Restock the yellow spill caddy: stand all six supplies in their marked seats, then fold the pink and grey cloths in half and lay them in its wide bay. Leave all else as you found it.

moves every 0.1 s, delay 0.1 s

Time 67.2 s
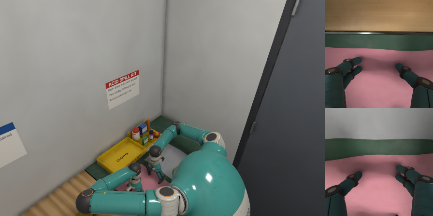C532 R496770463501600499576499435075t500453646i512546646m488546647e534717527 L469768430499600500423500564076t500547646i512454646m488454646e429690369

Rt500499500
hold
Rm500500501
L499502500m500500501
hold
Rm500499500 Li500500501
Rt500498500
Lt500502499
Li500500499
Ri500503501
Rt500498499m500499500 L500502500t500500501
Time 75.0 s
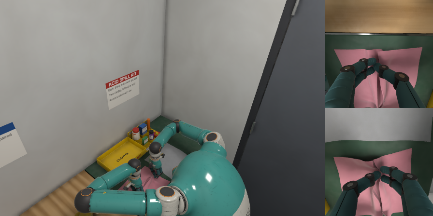C532 R496763463501600499576499435000t500495643i512511645m488511645e533712528 L469760430499600501423499564000t500499644i512487647m488484646e429686368

Li500506500m500505500
Rt500507497 Lt500505500i500501500
R500505500 L500498500t500514500i500491500m500494500
R500511500 L500495500t500520500i500482500m500484500
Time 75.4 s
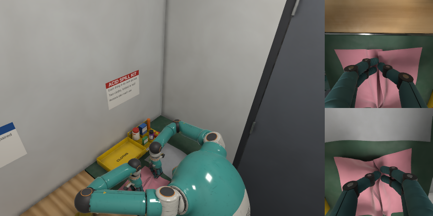C532 R496763463501600499576499435000t500495643i512511645m488511645e533712528 L469760430499600500423499564000t500506645i512492647m488489647e429686368

R500514500i500493498 L500493500t500523500i500477500m500479500
R500515500 L500493500t500521500i500479500m500480500
R500511500m500493498 L500495500
hold
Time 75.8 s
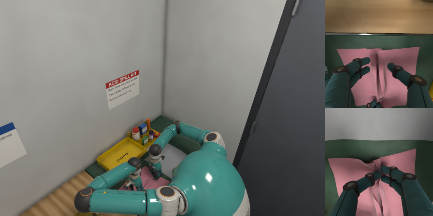C532 R496768464501600499576499435000t500495643i512511645m488511645e534715527 L469758430499600501423499564044t500531646i512470647m488470647e430684367

hold
hold
hold
L501504501
L503509503
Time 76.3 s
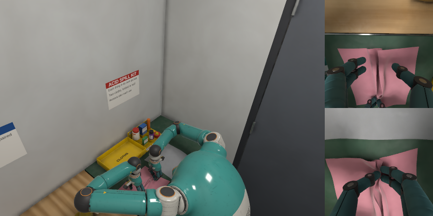C532 R496769463501600499576499435000t500495643i512511645m488511645e534716527 L469757430499600501423499564058t500538645i512463647m488463647e430684367

L504516504500499499500
L504520503
L502519502
L501515501
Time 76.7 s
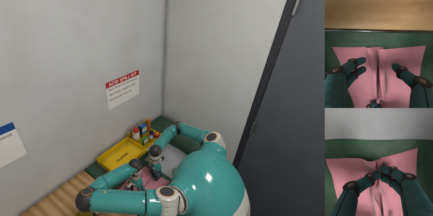C532 R496769463501600499576499435000t500495643i512511645m488511645e534716527 L471763431500600500423500564058t500538645i512463647m488463647e429688370

L500510500
L500505500
L500502500
L500502500
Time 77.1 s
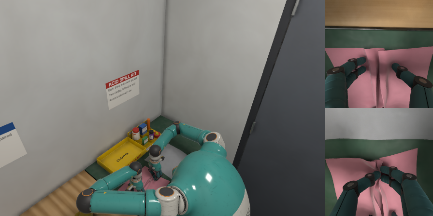C532 R496769463501600499576499435000t500495643i512511645m488511645e534716527 L471768431500600501423499563058t500538645i512463647m488463647e429692371

L501502500
L500502500
L500502500
hold
hold
L500502500500500500500
hold
Lt500495500i500505500m500505500
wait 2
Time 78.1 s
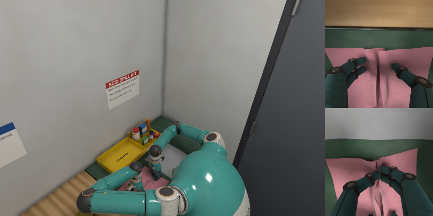C532 R496769463501600499576499435000t500495643i512511645m488511645e534716527 L471768431500600500423500564058t500538645i512463647m488464646e429692371

Lt500495500i500505500m500505500
Lt500495500i500505500m500505500
L500501500t500495500i500505500m500505500
Lt500495500i500500499m500505500
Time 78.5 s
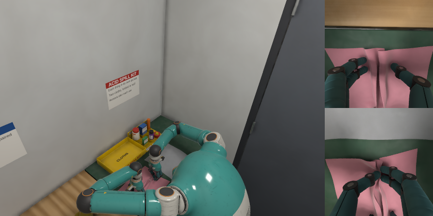C532 R496769463501600499576499435000t500495643i512511645m488511645e534716527 L471768431500600500423500564051t500535646i512465647m488468647e429692371

L500502500t500494500i500499500m500505500
Lt500495500m500505500
Lt500494500m500505500
Lt500494500m500505500
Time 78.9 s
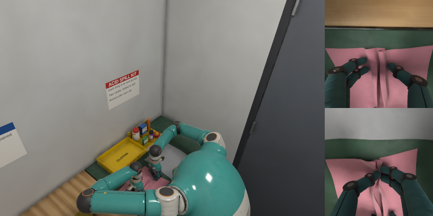C532 R496769463501600499576499435000t500495643i512511645m488511645e534716527 L471768431500600500423500564044t500529646i512465647m488470647e429692371

L499502501500500500500t500494500m500501500
Lt500494500
Lt500494500
Lt500493500
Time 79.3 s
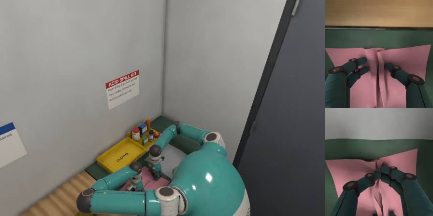C532 R496769463501600499576499435000t500495643i512511645m488511645e534716527 L471768431500600500423500564040t500524646i512465647m488469647e429692371

L501502499t500493499
L501502499t500492499
Lt500492499
hold
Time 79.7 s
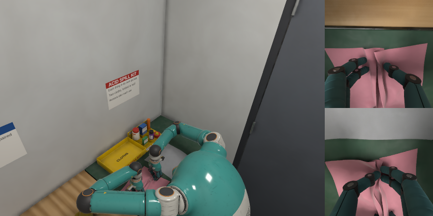C532 R496769463501600499576499435000t500495643i512511645m488511645e534716527 L471768431500600501423500564033t500518646i512465647m488470647e429692371

Lt500494500
Lt500495500
Lt500494500
Lt500493499
L501503499t500493499
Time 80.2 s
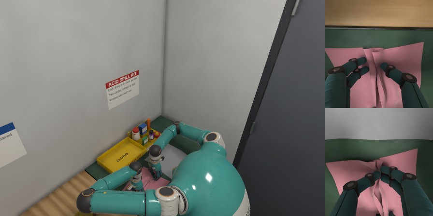C532 R496769463501600499576499435000t500495643i512511645m488511645e534716527 L470768431500600501423499564027t500512646i512465647m488471647e429692371

Lt500493499
L501502499t500494500
Lt500494500
Lt500496498i500503500m500504500
Lt500491495i500508499m500508498
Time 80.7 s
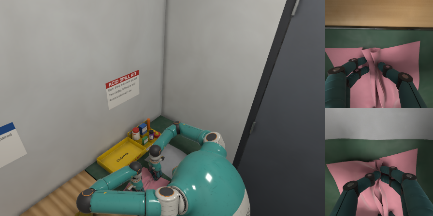C532 R496769463501600499576499435000t500495643i512511645m488511645e534716527 L470768432500600501423499564021t500506647i512465647m488471647e429692371

Lt500487493i500512498m500512497
Li500511498
Lm500507499
Lt500495498i500507499m500506499
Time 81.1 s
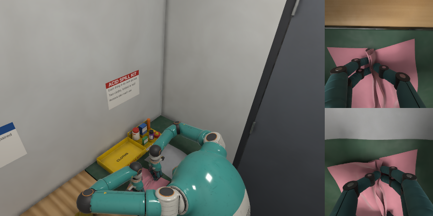C532 R496769463501600499576499435000t500495643i512511645m488511645e534716527 L471768431500600500423500564002t500495641i512473646m488479645e429692371

L500502500
Lt500494498i500507499
Lt500494497m500506499
hold
Lt500494497m500507499
Lm500507498
R500500500 L500501500
R500496500 L500497500i500507499
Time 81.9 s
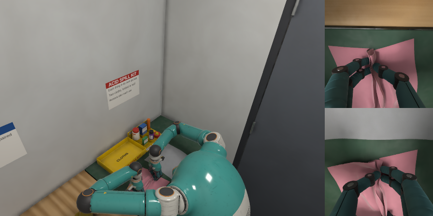C532 R496769463501600499576499435000t500495643i512511645m488511645e534716527 L471768431500600500423500564001t500495642i512474646m488480646e429692371

R500491501 L500492500m500507498
R500485501 L500485500i500507498
R500482500 L500482500m500508498
R501485500 L500485500
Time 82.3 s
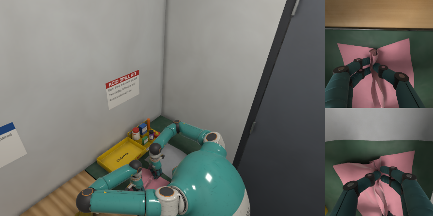C532 R496764464501600499576499435000t500495643i512511645m488511645e533714527 L471764431500600500423500564000t500495642i512476646m488480646e429690371

R500490500 L500490500
L500495500
R500499500
hold
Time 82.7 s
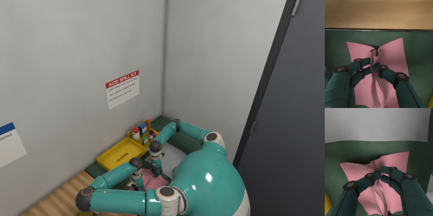C532 R496760464501600499576499435000t500495643i512511645m488511645e532711528 L471760431500600500423500564000t500495642i512476646m488480646e429687370

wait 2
R500494500 L500494500
R500486500 L500485500
R501475500501500500500e495472502 L500473500
R501466500e494463503 L500463501
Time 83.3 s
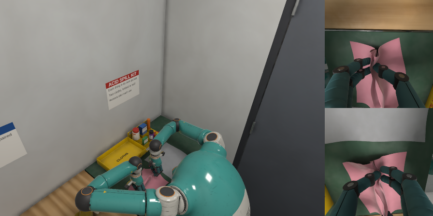C532 R496757464501600499576499435000t500495643i512511645m488511645e532710528 L471757431500600500423500564000t500495642i512476646m488480646e429686370

R500461502e496462502 L499457503
R499461505501500500500e500460503 L498457506
R494465515501499501500e507464505 L493463516500499501500
R489473526501499501500 L489472527
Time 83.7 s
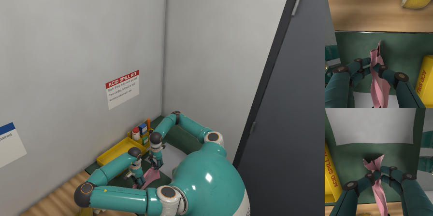C532 R496741464500600500576500435000t500495643i512511645m488511645e530693529 L470740432500600500423500564000t500495642i512476645m488480646e431676369

R484486538501499501500 L484485539501499501500
R481496545502499502500 L481496546502499502500e502499533
R480501548502499502500 L479502549502500503500
R479502548502499503500 L479504549502500503500
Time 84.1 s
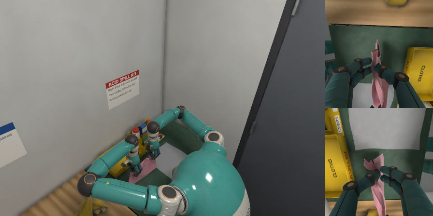C532 R490734480498600502577503436000t500495643i512511645m488511645e538687534 L464732447498600502422498562000t500495642i512476645m488480646e432673379

R478506544502499503500 L477507545502499504500
R475510539503499504500 L475511540503499504500
R472515533503499504500 L472516534504500504500
R471519527503500505500 L471520528504500505500
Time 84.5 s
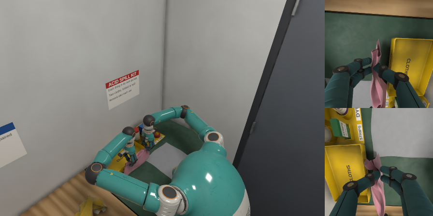C532 R480736499494600505578508438000t500495643i512511645m488511645e544689538 L455734467494600504422493562000t500495642i512476645m488480646e434676394

R471521523504500505500 L471522524504500505500
R471522521504500505500 L472523521505500505500
R474523518504500505500 L474524519505500505500
R477522516504500506500 L477523517504500506500
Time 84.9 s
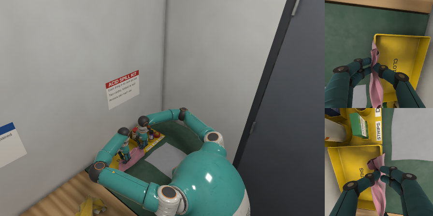C532 R468745511488599510578516439000t500495643i512511645m488510645e541694536 L442744479488599510422484561000t500495642i512476645m488480646e435682399

R479523516504500506500t500508497i500493498 L480523516504501506500e502510507
R480524515504500505500 L481523515504501505500e502510507
R479523515503500505500t500508496 L480523515504500505500
R480521515503500505500t500508496i500492497m500492497 L480521515504500505500
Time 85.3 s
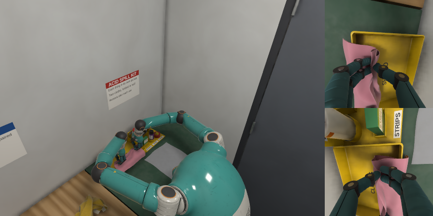C532 R458756518481597516576525440000t500496643i512511646m488510645e539699535 L433754486480597515424475560000t500495642i512476645m488480646e435687403

R482516513503501504500 L482516514503500504500
R484512512502501503500 L484513512502500502500
R484509512501500502500 L484510512502500502500
R484509512501500502500 L485509512502500502500
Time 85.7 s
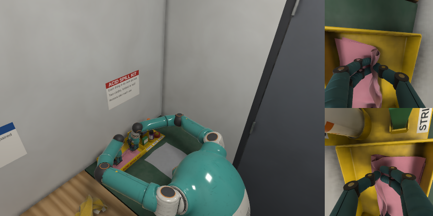C532 R450763524476595520574531441000t500496644i512510646m488510645e536703532 L425761492475595519426469559000t500495642i512476645m488480646e437692407

R486507510501500502500 L486507510
R490506508 L489505508501500501500
R494503504501500501500 L494502505
hold
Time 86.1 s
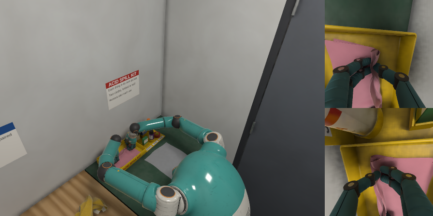C532 R445766529474594521574534441000t500496644i512510646m488510645e533705530 L419764497474594521426467558000t500495642i512476645m488480646e439695411

hold
L500501500
hold
Rt500503498i500496498m500496499 Lt500500499i500506500m500507499
R499499501t500494501i500502500m500502501 L499500501t500513502i500506501m500505500
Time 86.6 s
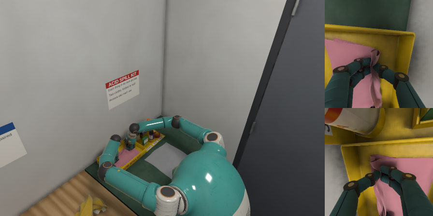C532 R444766529473594522574534442000t500495644i512510646m488510645e532705529 L418764497473594521426466558000t500495642i512477645m488480646e439696411

R496498504t500487502i500506501m500506501 L496499504t500520503m500503500
R491497507t500486502i500507501m500507501 L492496507501500501500t500520503i500504501
R487493509499499500500t500492501 L488492510
R486488509 L487488511t500505500
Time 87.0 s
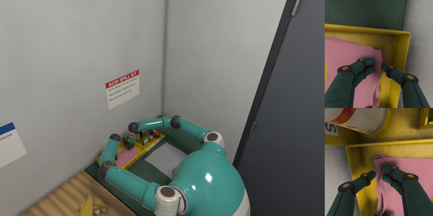C532 R442765532473594521574534442015t500483645i512515646m488515646e531705528 L416763499473594521426465558016t500516646i512482647m488483646e440696413

R491481507500500500500 L491480508
R497473503 L496472503
R504465498 L504465497500500500500
R512464492499500499500t500495500i500504500m500504500 L512465491499500499500t500504500i500495500m500495501
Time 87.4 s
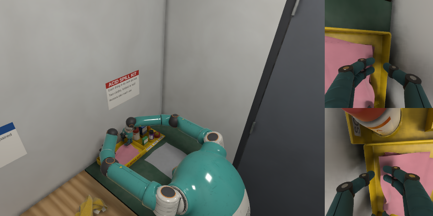C532 R439756534473594521574534442018t500482645i512517646m488517647e528700526 L413754502473594522426465558018t500518645i512483647m488483646e442692416

R524468483497500496500t500487500i500513500m500513500e513480511 L523468482497500496500t500513500i500487500m500487501
R534475475496500493500t500480500i500520500m500520500 L533475475495500493500t500520500i500479500m500480500
R537481472495500492500t500476500i500525500m500525500 L536481472494500492500t500524500i500475500m500476500
R535487474494500492500 L534487473494500492500
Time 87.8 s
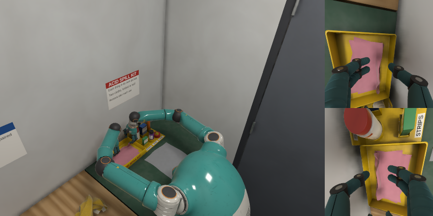C532 R450743525479596517576527440048t500467646i512532647m488532647e533692531 L424741493479596517425473560048t500533646i512468647m488468647e439684409

R526490481495500494500 L525491480495500494500
R516494489497500496500 L516495488497499496500
R507498495 L507498495m500498500
L502499498499500499500
